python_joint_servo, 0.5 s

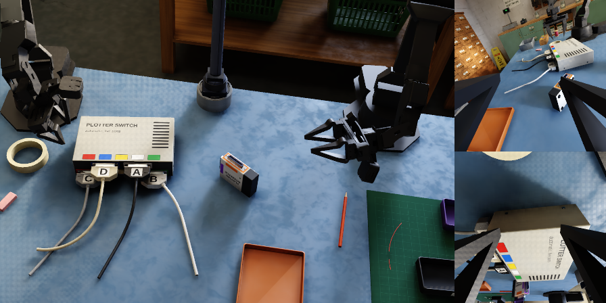R joints 12 -28 146 24 60 -90, 232 -358 842, -1 37 -93, -100 -1 0, 66. L joints 12 -7 138 96 69 27, 334 220 954, 14 -98 -17, -92 -7 -38, 66. Camera 1129 -4 1835, -65 3 -76, -2 100 6
right.servo_j([0.213, -0.492, 2.543, 0.427, 1.054, -1.579])
right.gripper.move(0.066)
left.servo_j([0.205, -0.126, 2.403, 1.671, 1.196, 0.475])
left.gripper.move(0.066)

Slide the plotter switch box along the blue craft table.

right.servo_j([0.267, -0.348, 2.614, 0.472, 0.860, -1.652])
